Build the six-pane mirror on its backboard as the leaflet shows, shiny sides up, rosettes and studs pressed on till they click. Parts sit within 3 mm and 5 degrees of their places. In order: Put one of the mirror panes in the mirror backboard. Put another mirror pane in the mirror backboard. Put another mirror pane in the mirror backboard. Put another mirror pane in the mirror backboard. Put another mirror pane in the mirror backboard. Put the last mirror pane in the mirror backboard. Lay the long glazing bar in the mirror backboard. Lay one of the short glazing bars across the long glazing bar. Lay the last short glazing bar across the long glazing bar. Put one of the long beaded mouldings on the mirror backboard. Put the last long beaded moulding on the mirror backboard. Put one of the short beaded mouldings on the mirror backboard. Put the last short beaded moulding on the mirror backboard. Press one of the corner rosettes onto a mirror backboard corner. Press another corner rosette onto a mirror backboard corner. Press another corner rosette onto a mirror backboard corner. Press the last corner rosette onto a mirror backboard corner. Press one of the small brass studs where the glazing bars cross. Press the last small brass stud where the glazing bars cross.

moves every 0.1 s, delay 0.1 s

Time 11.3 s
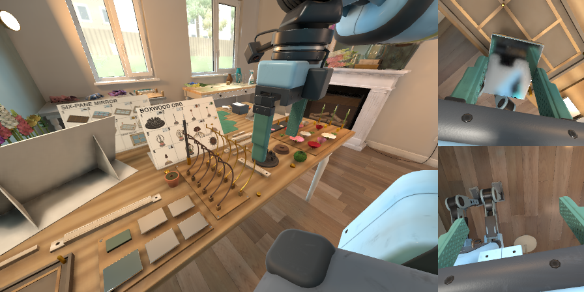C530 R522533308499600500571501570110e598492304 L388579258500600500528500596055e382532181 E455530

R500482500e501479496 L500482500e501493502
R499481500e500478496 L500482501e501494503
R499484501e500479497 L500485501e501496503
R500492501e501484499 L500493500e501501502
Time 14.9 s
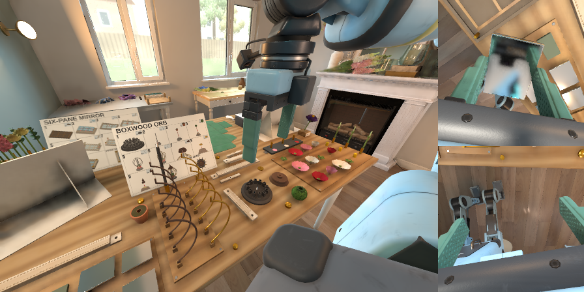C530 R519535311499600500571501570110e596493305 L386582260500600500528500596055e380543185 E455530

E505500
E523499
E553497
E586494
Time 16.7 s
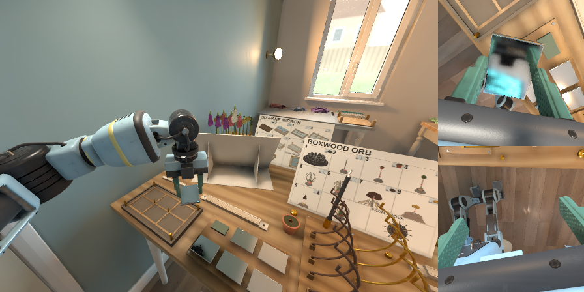C526 R582537246500600501595501470110e612495175 L474584339500600500598500521055e405545309 E517526

L480510516500491500500
L471514523500487500500
L465516528501485500500
L464518529500484500500
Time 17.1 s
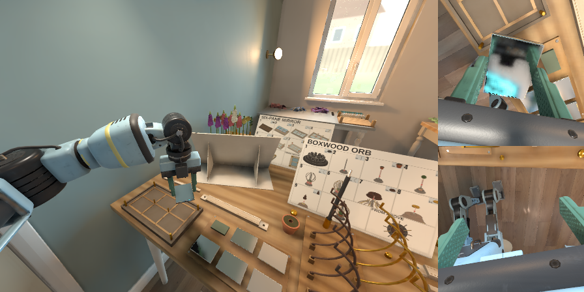C526 R582537246500600501595501470110e612495175 L465589347500600500594500535055e399548307 E517526

L463519530500483500500
L463518530501483500500
L463518530501483500500
L463518530501483501500
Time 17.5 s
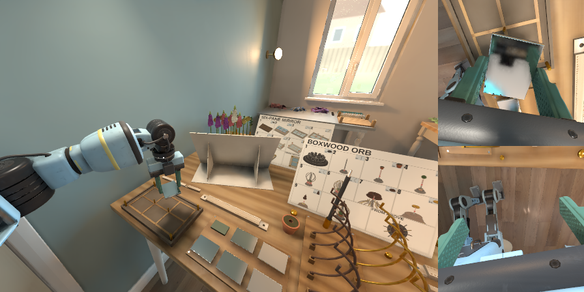C526 R582537246500600501595501470110e612495175 L450596359500600500583500556055e395550305 E517526

L464518530501484501500
L464518530501484500500
L465518529501484500500
L470519524501486500500
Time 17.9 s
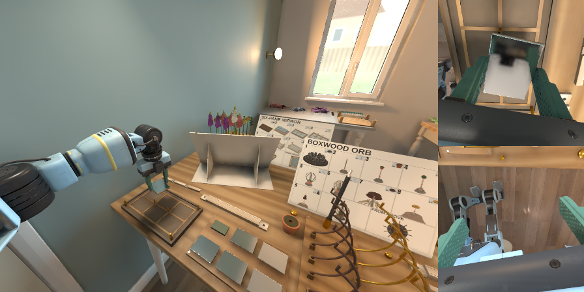C526 R582537246500600501595501470110e612495175 L434604372500600500566500575055e396553305 E517526

L479518518501490500500
L489518510500495501500
L497517504
L501511501
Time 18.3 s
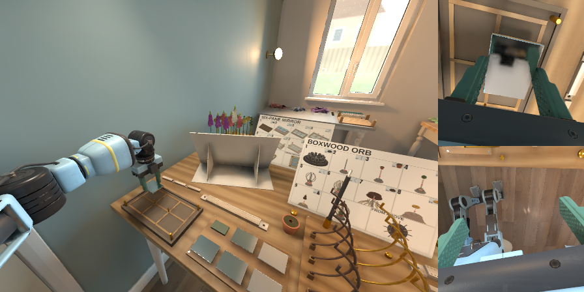C526 R582537246500600501595501470110e612495175 L424614380500600500554500584055e400557307 E517526

hold
hold
L499507501501499500500
L499515504
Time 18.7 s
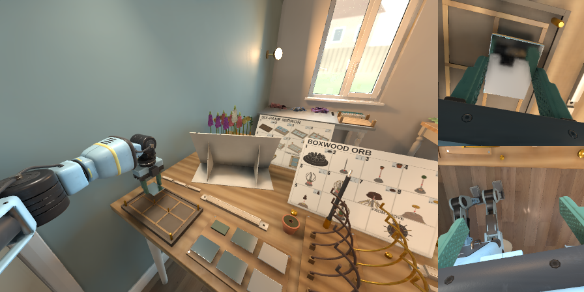C526 R582537246500600501595501470110e612495175 L424616381499600500554500584055e400558307 E517526

L498517504
L499515504500499500500
L500512502
L500509501
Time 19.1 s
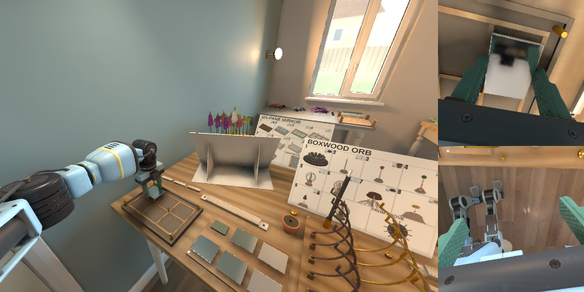C526 R582537246500600501595501470110e612495175 L423623382499600501552500585055e403561308 E517526

L500508500
L500507499
L500504500
L500504500
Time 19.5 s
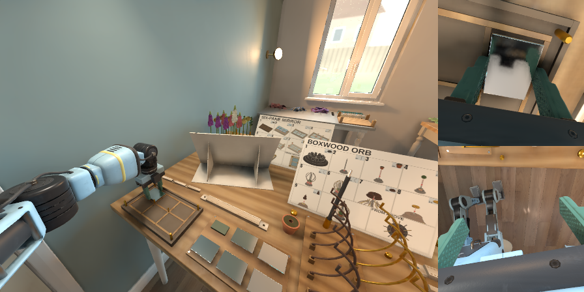C526 R582537246500600501595501470110e612495175 L423625382500600501552499585055e403562308 E517526

hold
hold
L500504500500500501510
L500504500500500501509
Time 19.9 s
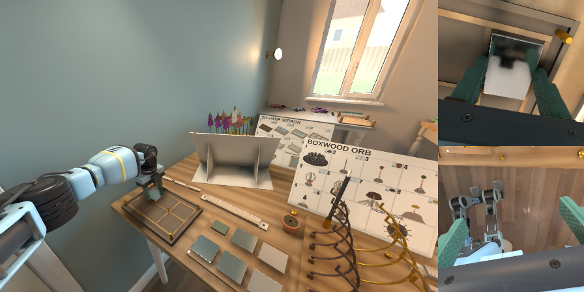C526 R582537246500600501595501470110e612495175 L423626382500600501552500585064e404563308 E517526

L501501500
hold
L501495500
L501484499
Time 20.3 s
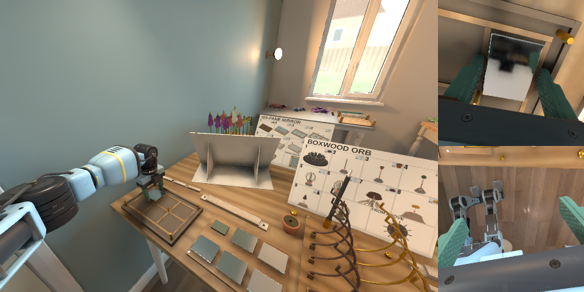C526 R582537246500600501595501470110e612495175 L423626382499600501552500585064e404562308 E517526

L506476496500501500503
L515476489e489486497
L527478483
L536481477499500499500
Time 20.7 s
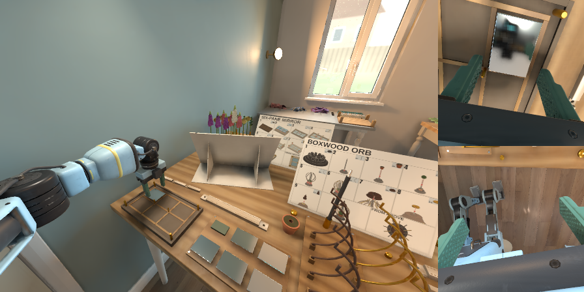C526 R582537246500600501595501470110e612495175 L428616379499600501553499585067e400558307 E517526

L542486474
L544491474
L546495475499500500503
L547498475
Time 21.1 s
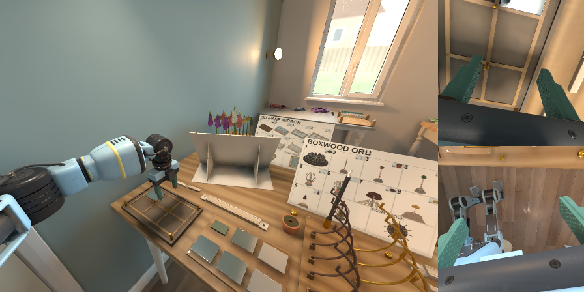C526 R582537246500600501595501470110e612495175 L447611368500600501553499585067e399556307 E517526

L548500475
L547500475
L546499475
L547499475e523498507
